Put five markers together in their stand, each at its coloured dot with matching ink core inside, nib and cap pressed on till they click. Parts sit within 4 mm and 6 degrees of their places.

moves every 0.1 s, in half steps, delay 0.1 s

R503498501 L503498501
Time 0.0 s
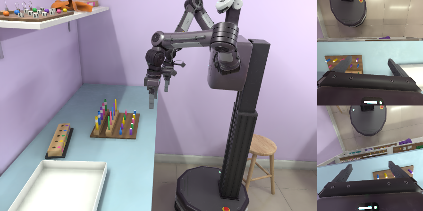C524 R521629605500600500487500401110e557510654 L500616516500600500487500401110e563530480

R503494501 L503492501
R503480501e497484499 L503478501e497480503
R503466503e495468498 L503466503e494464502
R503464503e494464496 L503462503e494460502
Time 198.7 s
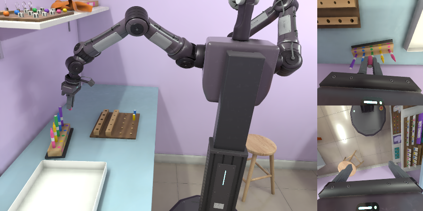C524 R606622604500600500401500515110e655503566 L397628519480598503490501401014e481523507

L451494407500484500500
L456506409500486500500
L468522424500488500500
L479534446498492501500
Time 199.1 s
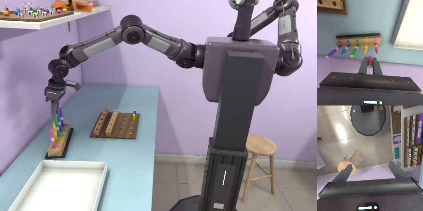C524 R606622604500600500401500515110e655503566 L387629499480598500501501400014e476531507

L490530472498496501500
L498520488
L502512495
hold
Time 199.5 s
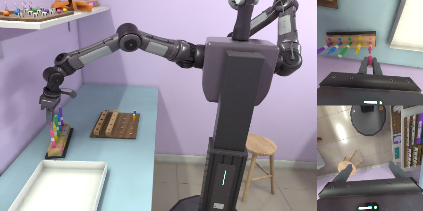C524 R606622604500600500401500515110e655503566 L384635494480598499504500400014e473539507

hold
L502500499
hold
hold
L503498497
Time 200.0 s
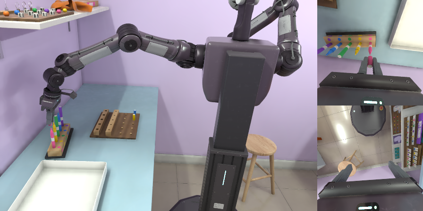C524 R606622604500600500401500515110e655503566 L384635494480598499504500400014e473540507

hold
L503500497
L504510499
L504522499
L504528499
L502530499
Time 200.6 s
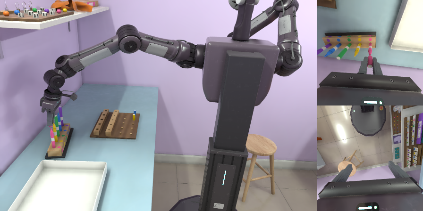C524 R606622604500600500401500515110e655503566 L385638494480598499504500400014e473541506

L502526499
L502520499
L503518497
L503516497
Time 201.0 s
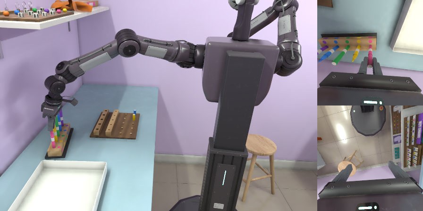C524 R606622604500600500401500515110e655503566 L385644494480598499504500400014e471545506

L502516499
L502516499
L503522501501500497500
L501528502
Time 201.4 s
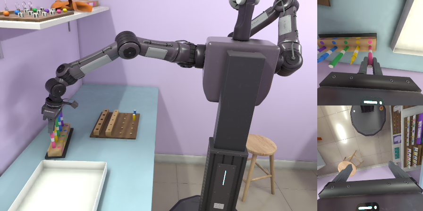C524 R607622604500600500401500515110e655503566 L385646493479598499504500400014e471547506

L501530502
L503534503
hold
L501532504
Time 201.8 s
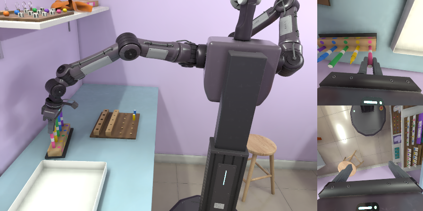C524 R607622604500600500401500515110e654503566 L385647493479598499504500400014e470549506

L501522504
L503512503
L503500501499500498500
L503488501
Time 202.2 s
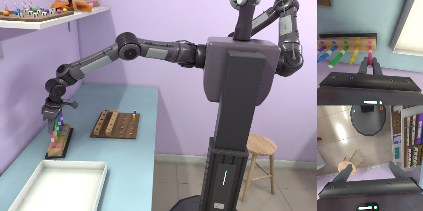C524 R606622603500600500401500515110e654503566 L385647494479598499504500400014e471548506

L504486501
hold
L505492496501500502500
hold
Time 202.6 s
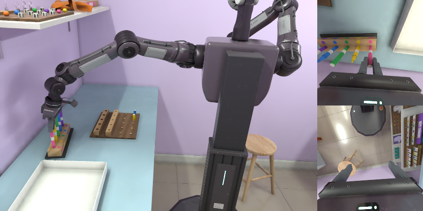C524 R606622604500600500401500515110e655503566 L385645494480598499504500400014e471546506

hold
L502500499
hold
hold
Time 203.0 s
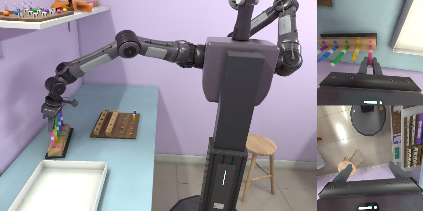C524 R606622604500600500401500515110e655503566 L385645494480598499504500400014e472546506

L503504497500500500510
L503510497500500500511
L502508499
hold
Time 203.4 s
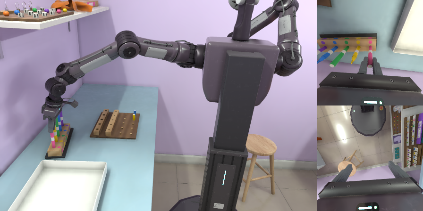C524 R606622604500600500401500515110e655503566 L385646494480598499504500400014e471547506

hold
L504496499500500500511
L503490497
L501480497
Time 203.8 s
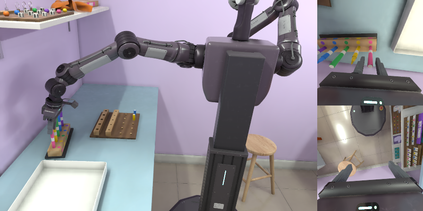C524 R606622604500600500401500515110e655503566 L385646494480598499504500400036e471547506

L501468497
L504458501
L508448512500502500500
L514444529500506500500
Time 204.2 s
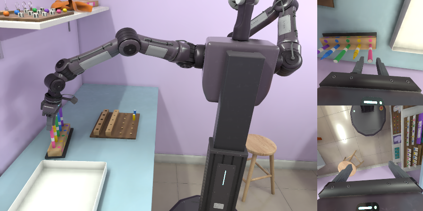C524 R606622604500600500401500515110e655503566 L385640494480598499504500400036e472543506

L525454555502508499500
L533470578502512499500
L540486588500514500500
L545496590500514500500
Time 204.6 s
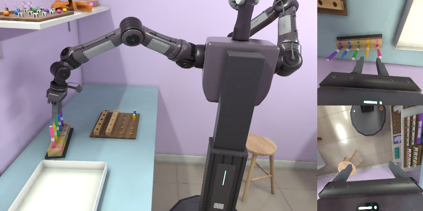C524 R606622604500600500401500515110e655503566 L389630506480598501498500400036e477532506

L549502589500514500500e511474507
L550506586502514499500e508478510
L554510583502514499500
L557512580500514500500
